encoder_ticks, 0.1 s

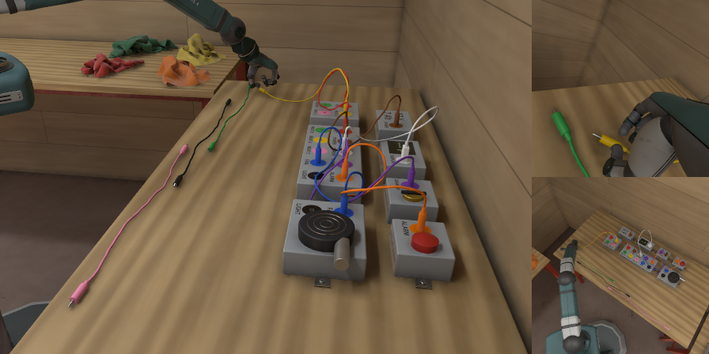R joints 1 72 52 17 19, 835 17 17, 6 20 -98, 96 -28 0, 7, tips 18 31 106, 18 63 108, 6 43 75. Torso joints 681. Base. Camera -84 -1176 481, 55 70 -46, 79 -61 0
2055,2866,2643,2241,2269,7,18,31,106,18,63,108,6,43,75,681,0,0,2048

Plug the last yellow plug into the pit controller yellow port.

2053,2905,2584,2270,2235,7,18,31,106,18,63,108,6,43,75,681,0,0,2048
